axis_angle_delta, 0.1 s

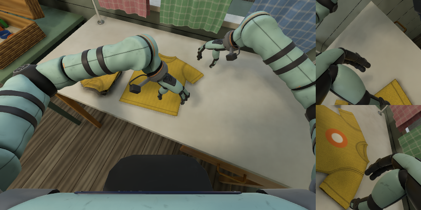R 551 -204 954, 0 0 -100, 75 66 0, 49, tips 13 10 105, 18 72 106, 4 72 105. L 364 -49 953, 0 0 -100, 20 98 0, 68, tips 13 1 104, 18 -79 105, 4 -81 105. Base. Head 0 54. Camera 129 -1 1349, 47 0 -88, 0 -100 0

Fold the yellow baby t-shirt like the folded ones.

right position: 1.2 0.1 -2.5; rotation: -0.25 -0.91 -0.33 0.3; gripper: 4.9; thumb: 0.0 -0.2 0.0; index: 0.0 -0.3 0.0; middle: 0.0 -0.2 0.0
left position: 0.6 -0.7 -2.4; rotation: 0.28 -0.08 -0.96 0.4; gripper: 5.9; thumb: 0.0 -0.5 0.0; index: 0.0 0.3 0.0; middle: 0.0 0.5 0.0
base: 0.0 0.0 0.0
head: 0.1 -0.1
